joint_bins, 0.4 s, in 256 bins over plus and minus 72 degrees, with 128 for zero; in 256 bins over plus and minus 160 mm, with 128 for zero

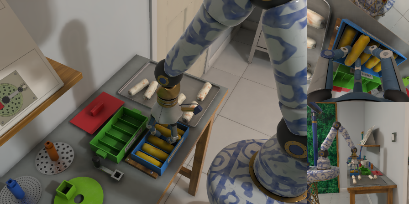R joints 7 22 8 131 -5 27 -84, 402 4 41, 0 1 -100, 1 100 1, 32, tips 0 -26 147, 20 13 146, -20 11 146. Torso joints 523. Base. Camera 143 491 754, 37 -59 -72, -85 -52 -1

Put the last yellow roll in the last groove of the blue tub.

128 128 128 128 128 128 128 69 128 125 128 131 131 128 125 130 128 128 128 128 128
